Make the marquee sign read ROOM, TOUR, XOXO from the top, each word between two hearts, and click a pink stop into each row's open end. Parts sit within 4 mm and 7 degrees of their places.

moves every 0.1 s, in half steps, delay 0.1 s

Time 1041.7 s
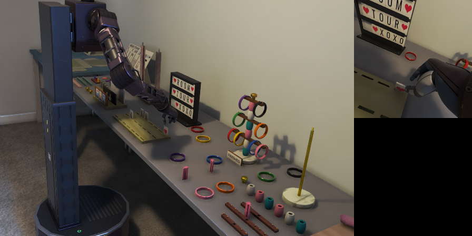C520 R498662679485594531591500542007t512526605i513553605m505537562r492534556l482533550e450587607

hold
R502500502
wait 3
R498512502
R498524502
R500532502
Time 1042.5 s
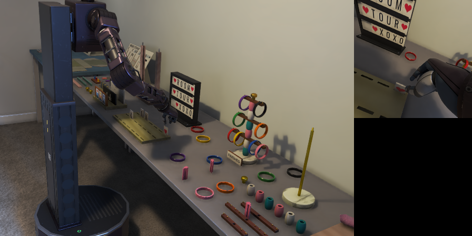C520 R498662679485594531591500542007t512526605i513553605m505537562r492534556l482533550e450588608

R500534502500498498500
R498534502
R500528502t500506500i501495500
R500518502
R500508502t500506500i500494500
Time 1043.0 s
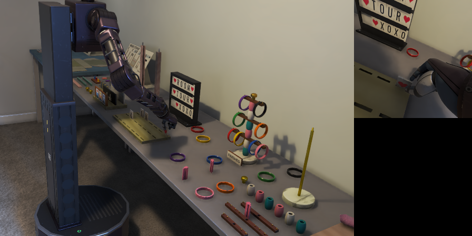C520 R498671679486594532590500543005t512527605i513552606m505537562r492534556l482533550e450592611

Rt500505500i500495500
Rt500505500i500495500
Rt500502499
Rt500506497i501493497m500500499r500500499
Rt501507497i502492497m501500497r500500497l501500498
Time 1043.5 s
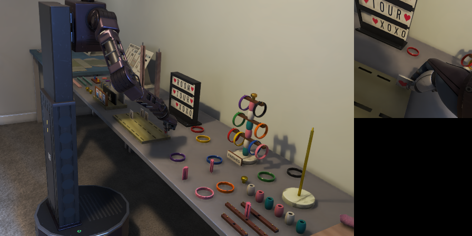C520 R498672679486594532590499543000t513533605i513547606m505537562r492534556l482533550e450593612

R500492500t501510497i501492497
R500474502m500500497
R500452502t501509498m500500497r500500498l500500498
R498434502t501508498r500500498
R506428509
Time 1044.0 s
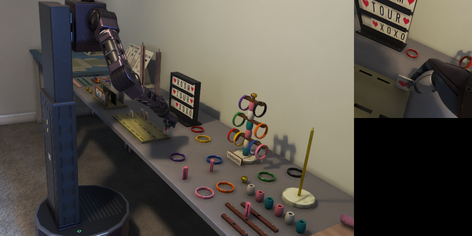C520 R498667679486594531591500542000t512534605i514546606m505537558r492534552l483533547e450590609

R520436524500502500500m500500498r500501498l500501498
R543454544
R561474564502504500500
R574492574504504501500
R579500580r499501499
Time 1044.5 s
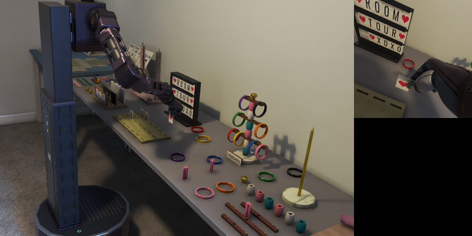C520 R505654686486594532591499541000t512534605i513546606m505537555r492534550l482534545e456588611

R579506578502502500500
R581512578502504500500
R578518573
R577524567500502498500
R565524555
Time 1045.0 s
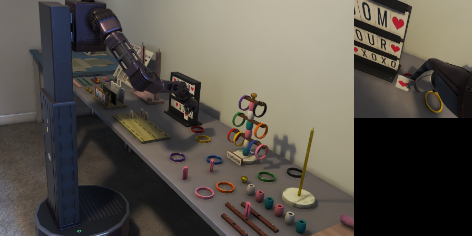C520 R526656706486593535592500539000t512534605i513546606m505537555r491535549l482534545e468596633

R550520540
R530514524
R516508511
R505504505
hold
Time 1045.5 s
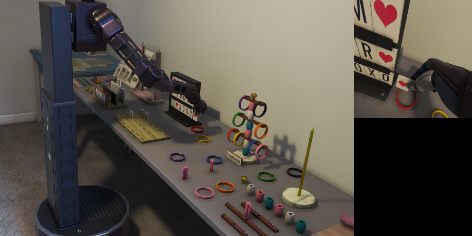C520 R537661715486593535592499539000t512534605i513546606m505537555r491535549l482534545e475596649

hold
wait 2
R498498500
R496498499
R496498499
hold
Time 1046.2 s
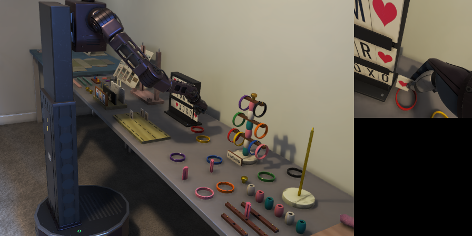C520 R537661715487593535592499538000t512534605i513546606m505537555r491535549l482534545e475596649

hold
R495498507
R489498514e502498502
R484498523
R483498527
R480498531
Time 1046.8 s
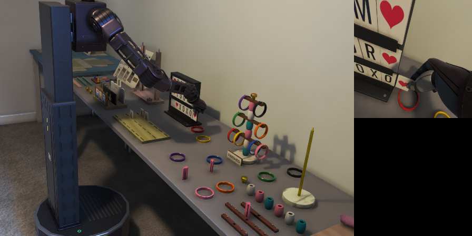C520 R536661717487593535592499538000t512534605i513546606m505537555r491535549l482534545e475596650

R482498531
R482500529
R483500525
R489500516
hold
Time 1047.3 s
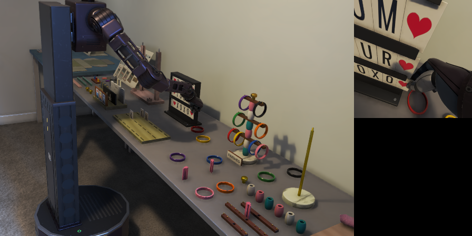C520 R532661724487593535592499538000t512534605i513546606m505537555r491535549l482534545e473598653

R498500500
hold
hold
R498500502t501504499i501495499
R497502504t499500500i500499500
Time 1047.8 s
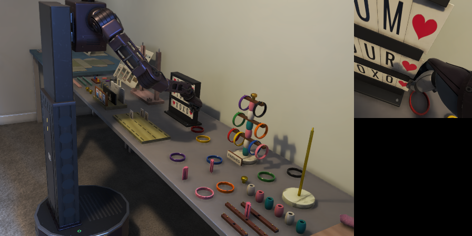C520 R532661725487593535592499538000t512534605i514546606m505537555r491535549l482534545e473599654

Rt500498500i500502500
Rt500496500i499506500
R498500498t501492500i499511500m500500502r500500501l500500501
R501500494t500492499i498513499m500499504r500499504
R509498481t500495499i499507498m500500505
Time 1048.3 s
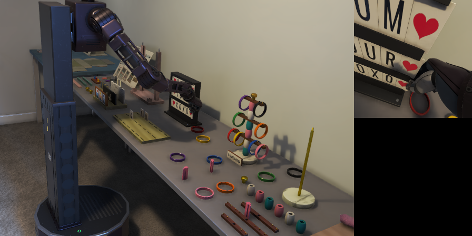C520 R531661725487593535592499538001t512529605i513550607m505537556r491535549l482534545e473599654

R512496468t500499500i500500499m500500504r500499504l500500501
R501490451m500500502l500500501
R480486441t500501500i500497500m500500502r500500502l500500501
R453478433i500498500l500500501
R432472429r500500501l500500501
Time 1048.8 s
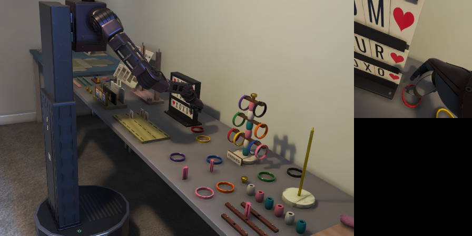C520 R532660716487593535592499538008t513525605i513554605m505537561r491534554l482534546e472597645

R422470429500498500500l500500501
R427472434l500500501
R442480449l500500501
R459486466l501499502
R478494486l501499502
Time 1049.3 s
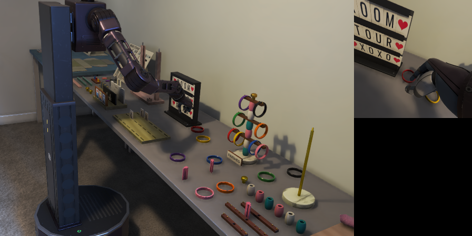C520 R516653699487593534592498539007t513526604i513553606m505537562r491534555l481534548e462594622

hold
R498500502
hold
hold
B499498502
B497491506
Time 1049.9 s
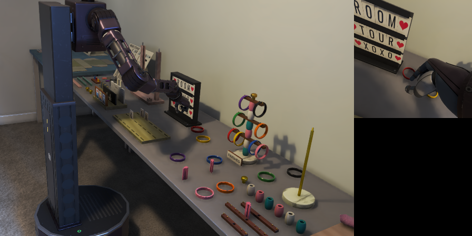C520 R513652697487593535592499539007t513526604i513553605m505537562r491534555l482533550e461592619

B495482513
B493473520
B491464526
B489456531
B487451535
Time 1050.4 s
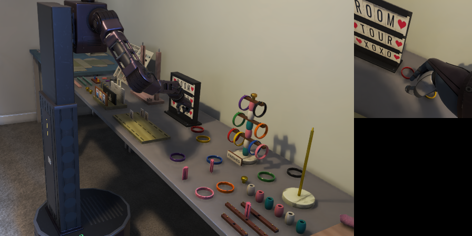C520 R515652693485593534590499544007t513526604i513553606m505537562r491534555l482533550e468592613

B486446538
B486444540
B486442542
B486443542
B486444540
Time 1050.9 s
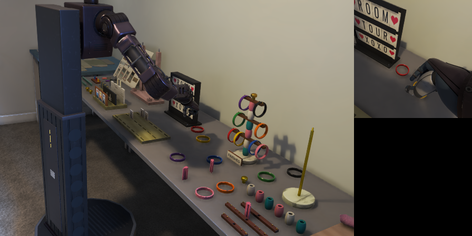C520 R523652683480593531582499557007t513526604i513553606m505537562r491534555l482533550e488592597

B487448537
B488453534
B489459530
B491466524
B493474518
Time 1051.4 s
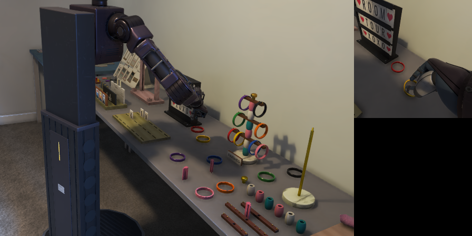C520 R531653675476593528574499568007t513526604i513553606m505537562r491534555l482533550e508593585

B496484512
B498493506
hold
hold
hold
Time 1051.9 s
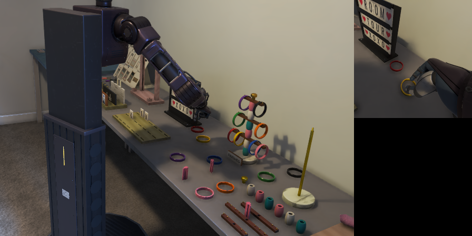C520 R534652673475593527571499571007t513526604i513553606m505537562r491534555l482533550e514593582

hold
R499500482500490500500t500496500i500504500
R495500462500480500500
R495500440500470502500
R493502430500464502500
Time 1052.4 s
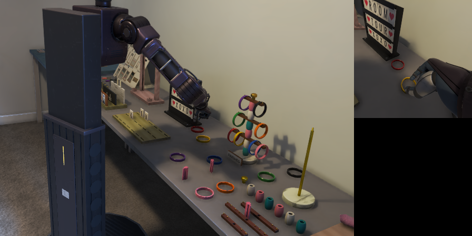C520 R533653670473593525566499575010t512523604i513556605m505537562r491534555l482533550e516589579

R497502428500464502500
R498502435500468502500e527438485
R500502435498470502500e506466477
R494500432500466502500
R491500425502462502500
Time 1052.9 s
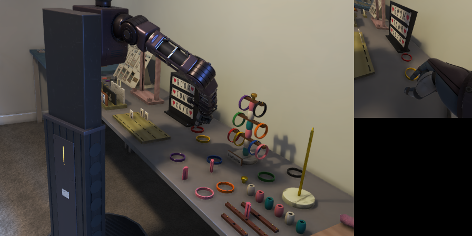C520 R533654652466593516542500591012t512522604i513557606m505537562r491534555l482533550e524573573

R492498423502458502500
R492500423502458502500
R493500426500460502500
R494502424500460502500
R494502422500458502500
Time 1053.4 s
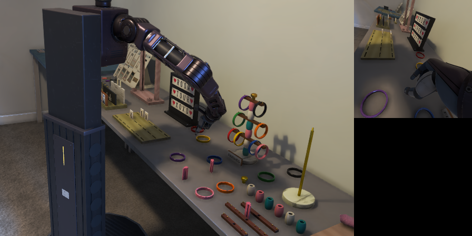C520 R531654632461592504510500600012t512522604i513557606m505537562r491534555l482533550e520571566

R494502422500458502500
R494502422498460502500
R492502421498460502500
R492502421498460502500
R494502424500460502500
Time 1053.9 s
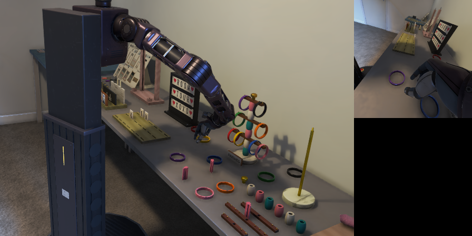C520 R530654611461591490474500597012t512522604i513557606m505537562r491534555l482533550e519569564

R494502422498460502500e506492503
R490508423498460502500e505496505
R487520428498460502500e497510506
R482534444500468502500e492530509
R483542470500480500500
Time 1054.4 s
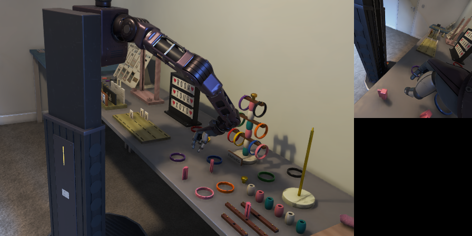C520 R528656591465591476443500582012t512522604i513557606m505537562r491534555l482533550e520569564

R485540491
R489528502498498500500
R495514505
R497506504
hold
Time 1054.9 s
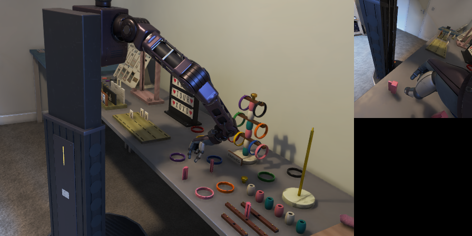C520 R525665587467591473436499577012t512522604i513557606m505537562r491534555l482533550e518576566

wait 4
R499498504
hold
hold
hold
R493510495500498500500
R486522487
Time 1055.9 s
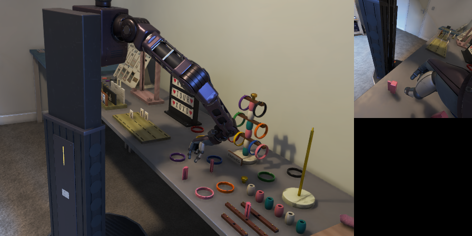C520 R525665588467591473436500577012t512522604i513557606m505537562r491534555l482533550e518576567

R479532480500496500500
R478536478
R481534480
R484528485498498500500
R490522490
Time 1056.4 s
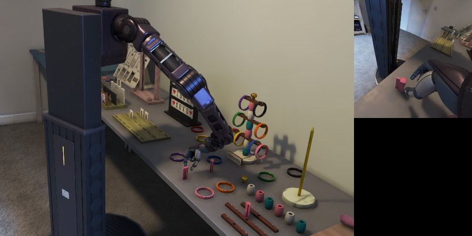C520 R521672583468591473434499575012t512522604i513557606m505537562r491534555l482533550e515582568

R491518494
R494510497
R498502500500500498500
hold
Rt500505500i500494500
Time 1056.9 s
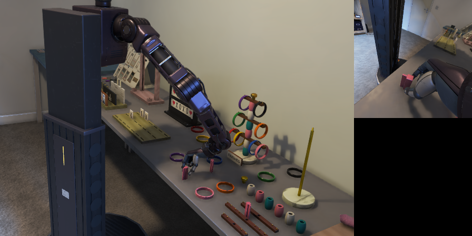C520 R520676581468591472434500575012t512522604i513557606m505537562r491534555l482533550e513585569

hold
Ri500494500
Rt500504500i501494500
Rt500504500i501494500
Rt500501500i500497499
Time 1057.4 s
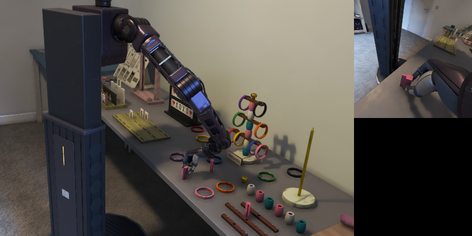C520 R520676581468591472434500575005t513527604i513551606m505537562r491534555l482533550e513585569

Rt501505498i501494497m500500499r500500499l500500499
Rt501509497i502491496m500500497r500500497l500500498
R498498502l501500498
R498486502t501510497m500500497l501500498
R500470502m500500497r500500498l501500498
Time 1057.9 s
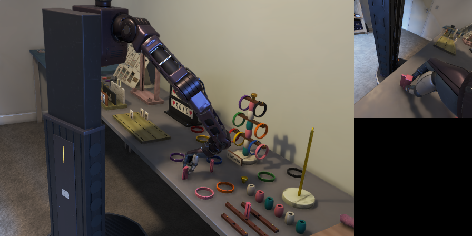C520 R520676581468591472434500575003t513527604i514549605m506537560r492534553l482533548e513585569

R500448500r500500498
R499430504500502500500m500500497r500500498l500500498
R501422527500510500500
R504426554500522502500m500500498r500500498l500500498
R509452575500532502500m500500498r500500498
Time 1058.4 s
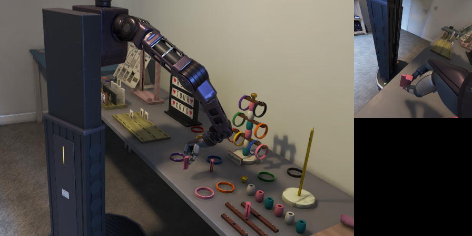C520 R520663583468591473436501576003t513527604i514549605m506537556r492534551l482533545e517571562

R510478587502538500500
R511496594502540500500
R509502593500540500500m500501499r500501499l500501499e503520515
R510502591500540500500
R510502591500540500500
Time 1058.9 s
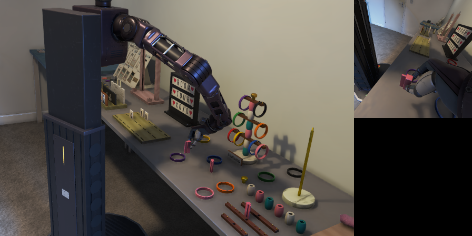C520 R523657604461591484462500593003t513528604i514549605m506537554r492534549l482533544e519568563

R509502593502540500500
R511502594502540498500
R510502591500538498500t502509497r500501499l500501499
R509502593500540500500
R509502593500540500500
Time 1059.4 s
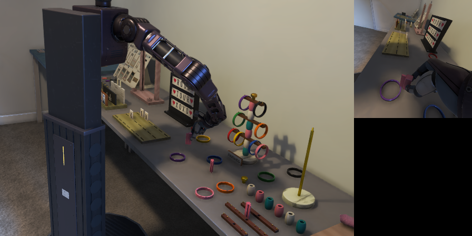C520 R525658628458591498496500600003t513528604i514549605m506538553r492534548l482534543e519574567

R510502591500540498500
R510502591500540498500
R508502591500540500500e517512542
R508502589500538500500e522506549
R509502583500536500500
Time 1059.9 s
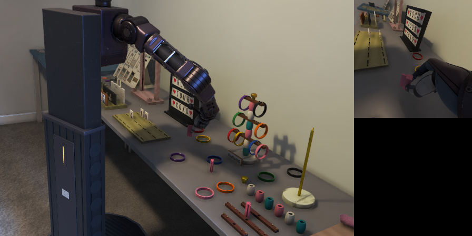C520 R528659651460591512530501595003t514528604i514549605m506538553r492535547l482535542e521579575

R506500576500532500500e514510545
R505498574502532500500e494532535
R503500572502532500500
R506502578500536498500
R509502585498538498500
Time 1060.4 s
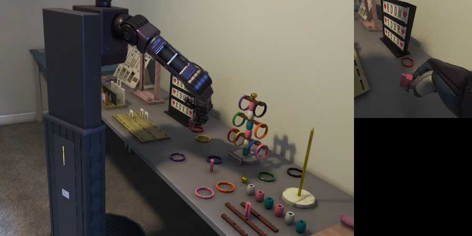C520 R530659671464590524555500583003t514528604i514549605m506538553r492535547l482535542e522585585

R512502590498540498500
R512504592500542500500
R510504591500542500500
R509504593500540498500
R511508598498536498500
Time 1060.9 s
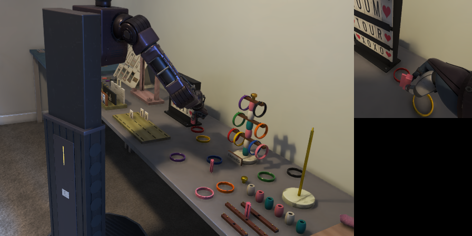C520 R533660694474590534580500560003t514528604i514549605m506538553r492535547l482535542e509603602

R509514597498530500500
R505518582498518500500
R503518560
R504512533500502498500
R501504516
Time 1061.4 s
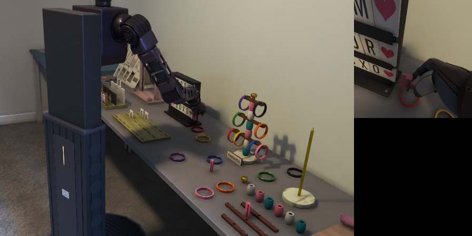C520 R536663716481591538590501543003t514528604i514549605m506538553r492535547l482535542e500606627

R499502506
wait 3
R498498500
hold
hold
R498498498
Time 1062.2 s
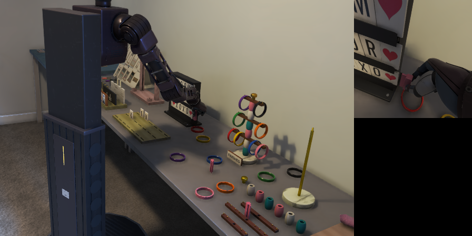C520 R536664718482591538591500542003t514528604i514549605m506538553r492535547l482535542e499605630

hold
hold
hold
R493500507500502500500
R489500514500502498500
R486500520500502498500
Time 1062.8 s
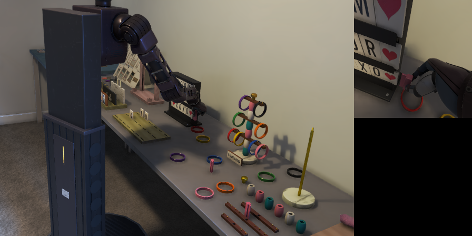C520 R536664718482591538591500542003t514528604i514549605m506538553r492535547l482535542e499605630

R486500520
R487500518
R489498516
R492498511
R495498507
